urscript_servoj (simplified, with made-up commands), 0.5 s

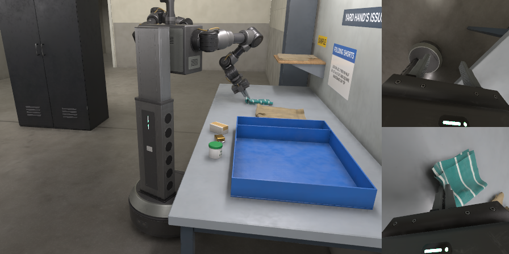R joints 95 17 -147 134 -82 -46 14, 419 -355 853, 42 -40 -81, 26 -81 53, 3. L joints 115 27 -113 111 -72 17 38, 496 202 1027, 0 0 -100, 73 -69 0, 70. Torso joints 747. Base. Camera -1432 -1216 1359, 76 55 -34, 58 -81 0
right: servoj([1.6645, 0.2982, -2.5721, 2.3355, -1.4291, -0.7972, 0.2394])
right: rq_move(247)
left: servoj([2.0118, 0.4762, -1.9774, 1.9350, -1.2533, 0.2914, 0.6662])
left: rq_move(93)
set_torso([0.747])
set_base([0.000, 0.000, 0.0000])

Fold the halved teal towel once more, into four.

right: servoj([1.6653, 0.3071, -2.5703, 2.3307, -1.4243, -0.7993, 0.2250])
right: rq_move(185)
set_base([0.000, 0.000, -0.0002])
